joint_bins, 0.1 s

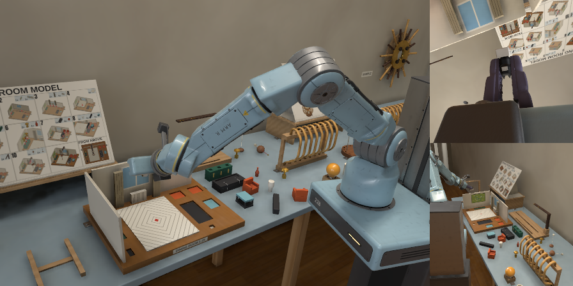R joints -23 54 -33 91 132 -41 141, 692 -117 240, 34 -78 -53, 94 32 13, 11. Torso joints 587. Base. Camera 794 753 702, -29 -87 -40, -96 29 7

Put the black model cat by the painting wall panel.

127 139 130 121 131 126 133 0 128 128 128 128
